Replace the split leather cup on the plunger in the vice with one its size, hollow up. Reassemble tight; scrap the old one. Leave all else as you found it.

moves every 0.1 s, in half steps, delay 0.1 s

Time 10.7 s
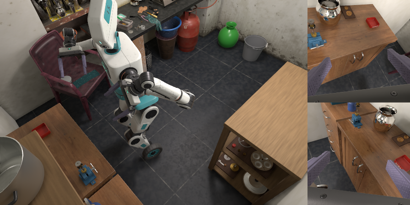C552 R368727483510559420401501488128e334746576 L435716412425566497465463586128e534727429

hold
B500500504
B500500513
B500500526
L502500499 B501500539
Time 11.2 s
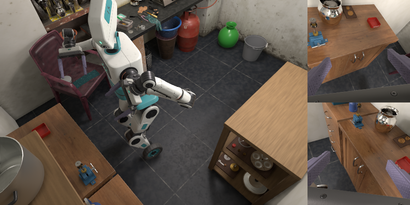C552 R369727481513559421401501485128e333746574 L438716412425566495462464585128e535727430

R502500499 B501500551
R501500497 B501500560
L503500501 B501500567
B501500572
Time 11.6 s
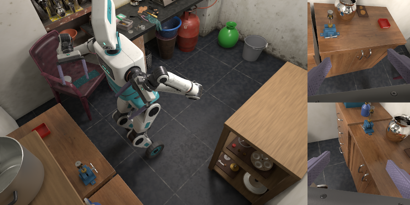C552 R375727469525559424405501469128e326746557 L455716412427566483449463578128e547727444

B501500575
B502500575
B502500572
B501500567
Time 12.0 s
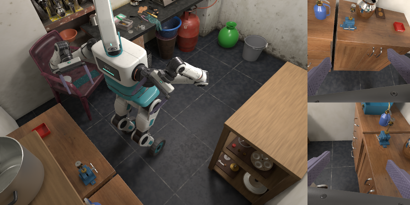C552 R388727454542559431414501449128e320746528 L478716416432566467433463564128e560728468

B501500560
B501500551
B501500541
L497500499 B500500528
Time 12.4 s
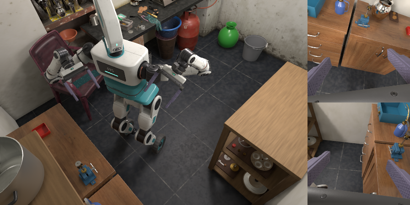C552 R399727445553559440424501434128e319746504 L495716423439566455423463552128e567728490

R498500501 B500500515
L497500499 B504500504
R498500501 B517500499
B532500499
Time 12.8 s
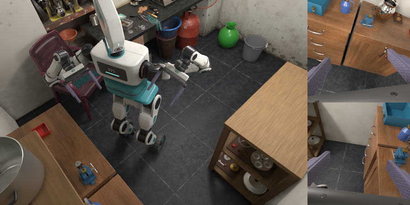C552 R401727442555559442427501432128e320746497 L498716424441566453421463549128e568727496

B542500500
B543500500
B534500500
B518500500
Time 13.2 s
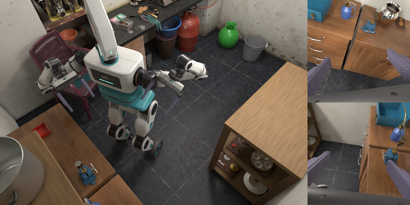C552 R393727426555559442427501432128e313746483 L489716408441566453421463549128e561727482

hold
hold
hold
hold
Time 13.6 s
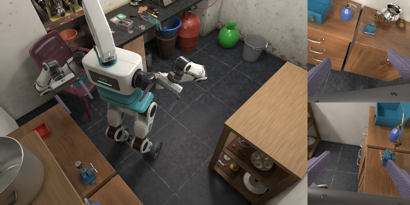C552 R392727425555559442427501432128e310746479 L488716407441566453421463549128e558727477

hold
hold
R499512479496502498460 L478500476484522481460
R497526455492504495460 L454502450469546463460
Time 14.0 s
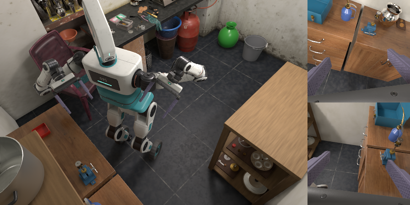C552 R392727424555559441427501432128e311746479 L488716406441566453421466551128e559727478

R494538436491504493460 L435506434459560455460
R494542427490504492460 L427510432455566452500
R494544424488504491460 L417518435454568450460
R493544425488506491462 L409526440454570450460
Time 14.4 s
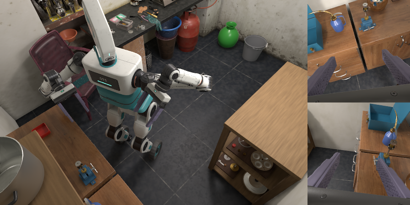C552 R391735410557552436425500434074e314756482 L474717392445573459450511586094e561719450

R490542424488506491500 L403534446455572452460
R492542423488506491500 L402542453458572453460
R492542423487506489500 L403550467459574455460e412510375
R490544424487506489500 L406554475461576454500e414510398
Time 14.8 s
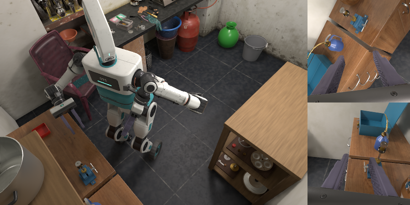C552 R390745393557542430422500437046e319766486 L452726381452579463511548587054e547718414

R489542427488506491500 L411552479462578455500
R487542427488508491500 L414550477465580456500
R486542425487508489500 L418544472466580458500
R488540428487506489500 L422536470466582458500
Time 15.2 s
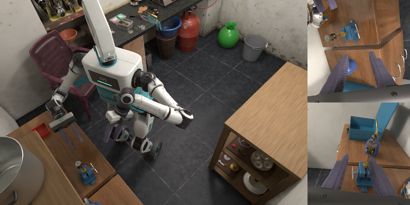C552 R387754377556531424420500441046e326774487 L433737376459585467571553546047e526721394

R489532442489504493500 L421530465468584458500
R492524458492504495500 L421526461469584460500
R496510477 L422522458472584461500
R499502494499502498500 L422518455473586463500
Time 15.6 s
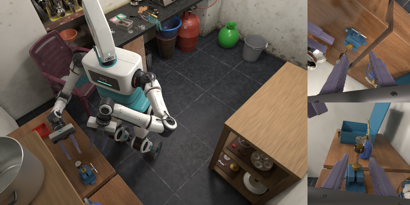C552 R385761366556523420418500443046e331778485 L416744368466589471594529482047e506721385

L423516453475588461500
L423514453476586463500
L430510456479578468500
L443508462485566474500
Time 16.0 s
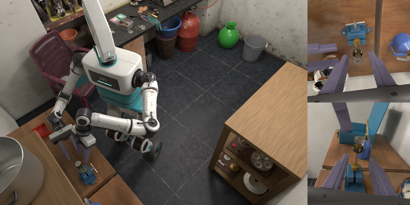C552 R385761365555523420418500443046e332779485 L399748358475593474566497425047e486718381

L468502477489540486500
R500500500 L490498492495514496500
hold
hold
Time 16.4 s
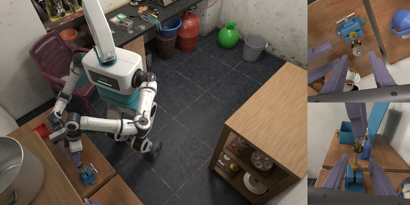C552 R385761365555523420418500443046e332779485 L393748354478594474545486412047e476714382

hold
L500500500
L500506500502496499500
L502514499510490497500
L503522498516484493500
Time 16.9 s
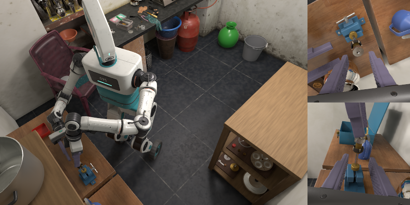C552 R385761365555523420418500443046e332779485 L393749354478594474546487412047e476715382

L504530500522480489500
L503532501524480486500e458486508
L502530499525484483500e452478512
L502520499520492483500
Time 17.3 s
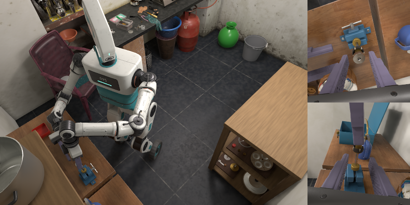C552 R385761365555523420418500443046e332779485 L394755354489599487557496418047e469714383

L500514500517498485500
L500508500511500491500
hold
hold
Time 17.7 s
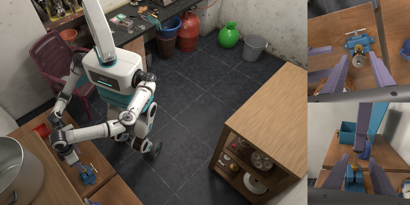C552 R385761365555523420418500443046e332779485 L394758354499600500559501420047e459711386

L500500500498500501460
L500500500500500500460
L500500500500498500460
L500500500500500500460
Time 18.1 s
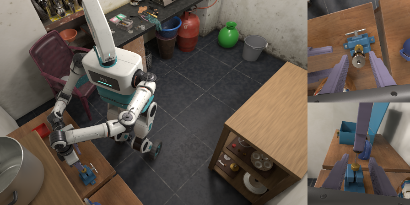C552 R385761365555523420418500443046e332779485 L394758354500600500559501420045e459711386

L500500500500500500474
hold
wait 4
L500500500499450498500
L500500500499400498500
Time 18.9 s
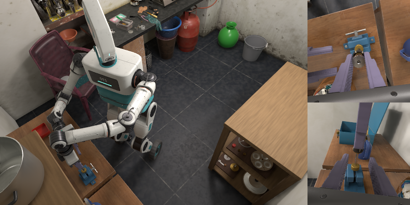C552 R385761365555523420418500443046e332779485 L394758354500600500560501420026e459711386

L500500500500382500500
L500500500500382500500
L502500499500382500500
L502500499500380500500
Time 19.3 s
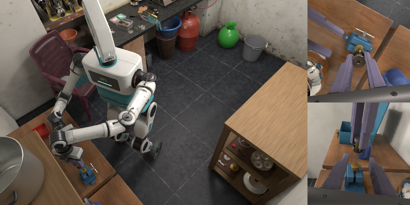C552 R385761365555523420418500443046e332779485 L394758354500600500599500488026e459711386

L502500499502380499500
L502500499502380499500
L502500499500380500500
L503500501500382500500e503490498
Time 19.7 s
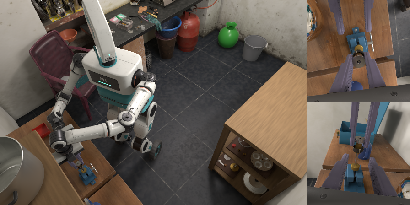C552 R385761365555523420418500443046e332779485 L393758354500600500571500570026e458712386

L503500501502382499500
L503500501502380499500
L503500501502380499500
L503500501502380499500
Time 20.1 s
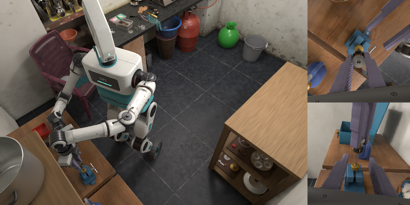C552 R385761365555523420418500443046e332779485 L393758354499600500490500600026e459710386

L503500501502380499500
L503500501502382499500
L504500502502382499500
L502500503500380500500
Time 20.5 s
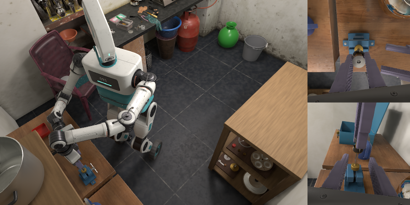C552 R385761365555523420418500443046e332779485 L393758354500600500416500555026e458710386

L502500503500380500500
L501500502502382499500
L501500502502382499500
L501500502500380500500
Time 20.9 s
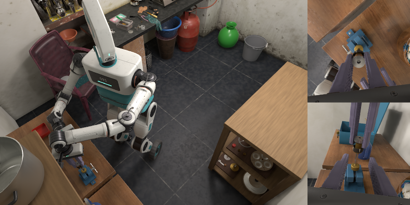C552 R385761365555523420418500443046e332779485 L394758354500600500405500469026e458711386

L501500502500380500500
L501500502500382500500
L501500502500382500500
L501500502500388500500
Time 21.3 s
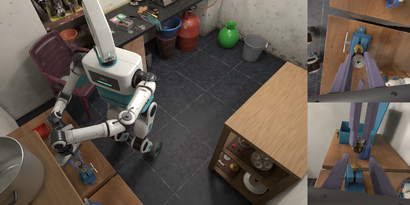C552 R385761365555523420418500443046e332779485 L394758354500600500465500406026e459711386

L500500500500430500500
L500500500500476500500
hold
hold
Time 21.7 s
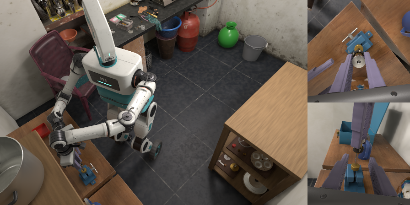C552 R385761365555523420418500443046e332779485 L394758354500600500517500401026e459711386

L500500500500500500510
hold
hold
hold
L500500500500526500500
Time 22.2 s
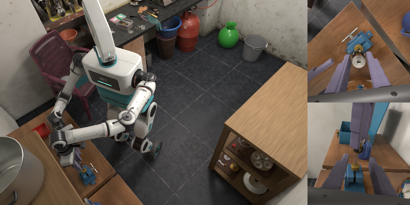C552 R385761365555523420418500443046e332779485 L394758354500600500517500402036e459711386

L500500500500574500500
L500500500500606500500
L500500500500616500500
L500500500500618500500
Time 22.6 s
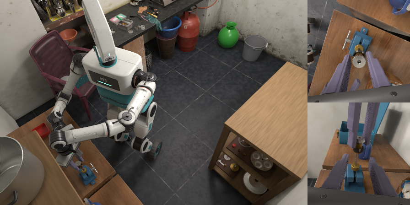C552 R385761365555523420418500443046e332779485 L394758354500600500461500408036e459711386

L500500500500618500500
L500500500500618500500
L500500500500618500500
L500500500500618500500
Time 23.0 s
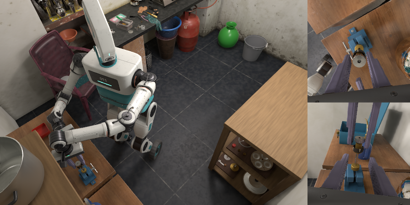C552 R385761365555523420418500443046e332779485 L394758354500600500404500472036e459710386

L500500500501618502500
L500500500501618502500
L499500498500618500500
L500500500498618501500
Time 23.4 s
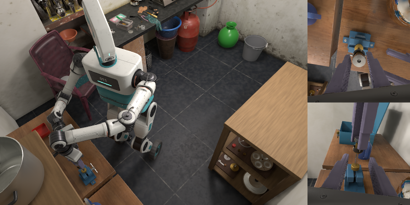C552 R385761365555523420418500443046e332779485 L394758354500600500418500557036e459710386

L498500501500618500500
L500500500500618500500
L500500500500618500500
L500500500500618500500
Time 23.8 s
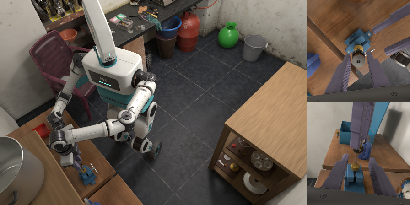C552 R385761365555523420418500443046e332779485 L394758354500600500493500600036e459710386

L500500500500618500500
L500500500500618500500
L502500499500618500500
L500500500500618500500
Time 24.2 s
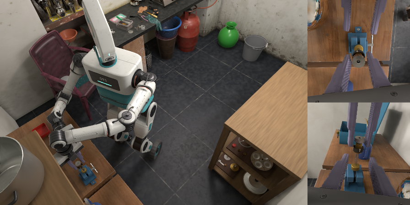C552 R385761365555523420418500443046e332779485 L394758354500600500573500569036e459710386

L500500500500618500500
L500500500500592500464
L500500500500544500500
hold
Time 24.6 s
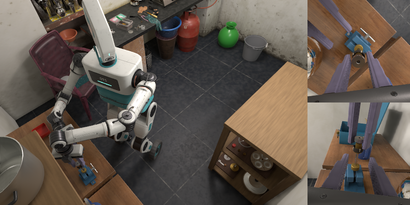C552 R385761365555523420418500443046e332779485 L394758354500600500600500502036e459709386

hold
L500500500500500500500
hold
L502500499500474500500
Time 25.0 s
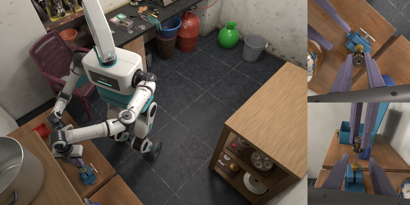C552 R385761365555523420418500443046e332779485 L394758354500600500600500500025e459709386

L502500499500426500500
L502500499502394499500
L502500499502384499500
L502500499500382500500
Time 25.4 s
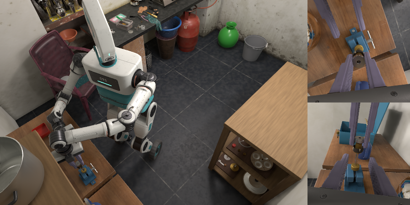C552 R385761365555523420418500443046e332779485 L393758354500600500584500555025e459709386

L503500501500382500500e501508497
L503500501500382500500
L503500501502382499500
L503500501502382499500
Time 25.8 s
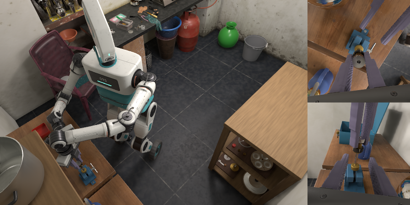C552 R385761365555523420418500443046e332779485 L393758354499600500511500599025e459710386

L503500501502382499500
L503500501502382499500
L503500501502382499500
L503500501502382499500
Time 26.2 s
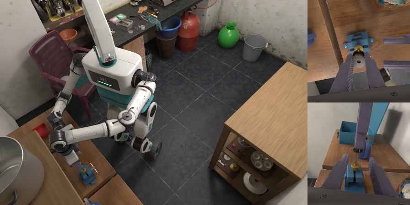C552 R385761365555523420418500443046e332779485 L393758354500600500430500571025e459710386

L501500502502382499500
L501500502500382500500
L501500502500382500500
L501500502502384499500
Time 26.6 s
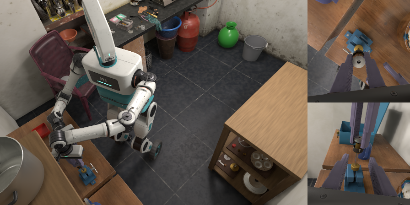C552 R385761365555523420418500443046e332779485 L394758354500600500400500490025e459711386

L501500502500384500500
L501500502500382500500
L501500502500382500500
L501500502500382500500
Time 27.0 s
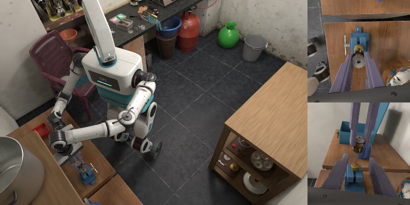C552 R385761365555523420418500443046e332779485 L394758354500600500444500417025e459711386

L501500502500382500500
L501500502500408500500
L500500500500456500500
hold
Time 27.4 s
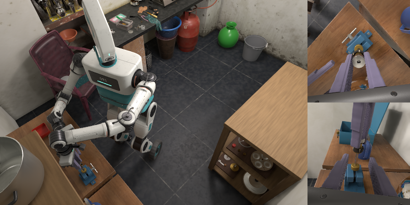C552 R385761365555523420418500443046e332779485 L394758354500600500514500401025e459711386

hold
L500500500500500500511
hold
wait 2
L500500500501508502500
